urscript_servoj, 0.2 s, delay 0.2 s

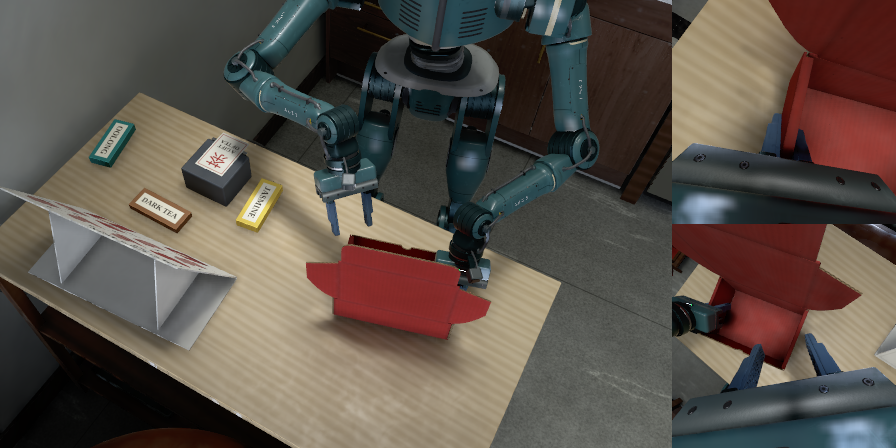R joints 60 30 -58 98 55 -84 22, 542 -84 208, 38 24 -89, 57 -82 2, 58. L joints 36 22 -49 81 21 -71 45, 573 148 22, 49 1 -87, 4 -100 1, 9. Torso joints 459. Base. Camera 1303 65 1314, -56 -13 -82, -25 97 1
servoj([1.0559, 0.5149, -1.0157, 1.7181, 0.9591, -1.4672, 0.3814]) # right
rq_move(122) # right
servoj([0.6335, 0.3774, -0.8620, 1.4139, 0.3594, -1.2314, 0.7865]) # left
rq_move(233) # left
set_torso([0.459])
set_base([0.000, 0.000, 0.0000])

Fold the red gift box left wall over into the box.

servoj([1.2585, 0.4129, -0.9681, 1.4463, 1.2546, -1.5143, -0.3048]) # right
rq_move(121) # right
servoj([0.6193, 0.3718, -0.8698, 1.3912, 0.3275, -1.1890, 0.8036]) # left
rq_move(255) # left
